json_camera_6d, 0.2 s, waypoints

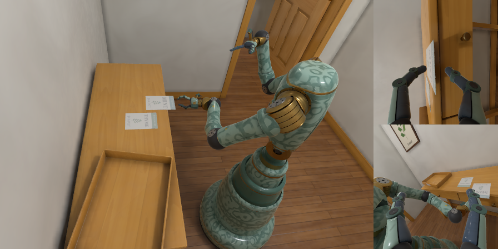R 235 -319 1023, -68 53 -51, -71 -28 65, 83, tips 0 -50 96, 0 49 97. L -36 -113 1172, -96 -9 26, 11 73 68, 26, tips 0 19 96, 0 -18 97. Camera 779, 12 -68 -72
{"right": {"position": [0.235, -0.319, 1.023], "rotation": [-0.196, -0.802, -0.564, -0.709, -0.281, 0.647], "gripper": 0.083, "thumb": [0.000, -0.050, 0.096], "index": [0.000, 0.049, 0.097]}, "left": {"position": [-0.036, -0.113, 1.172], "rotation": [0.254, -0.679, 0.689, 0.114, 0.728, 0.676], "gripper": 0.026, "thumb": [0.000, 0.019, 0.096], "index": [0.000, -0.018, 0.097]}}

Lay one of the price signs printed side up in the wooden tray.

{"right": {"position": [0.235, -0.319, 1.023], "rotation": [-0.196, -0.802, -0.565, -0.709, -0.282, 0.646], "gripper": 0.083, "thumb": [0.000, -0.049, 0.096], "index": [0.000, 0.049, 0.097]}, "left": {"position": [-0.043, -0.112, 1.171], "rotation": [0.254, -0.682, 0.685, 0.067, 0.719, 0.691], "gripper": 0.017, "thumb": [0.000, 0.014, 0.096], "index": [0.000, -0.013, 0.097]}}
